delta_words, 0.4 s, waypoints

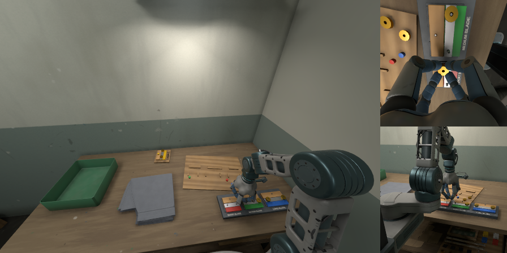R 277 694 390, 0 100 0, -61 0 -80, 18, tips 0 -19 156, 18 0 157, 0 18 156, -19 0 156. Base. Camera 773, 0 52 85, 100 0 0

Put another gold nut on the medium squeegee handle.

R right 20 down 3 near 10 ccw 2 close 15t500508496i485500492m500486493r514500493 B500500500
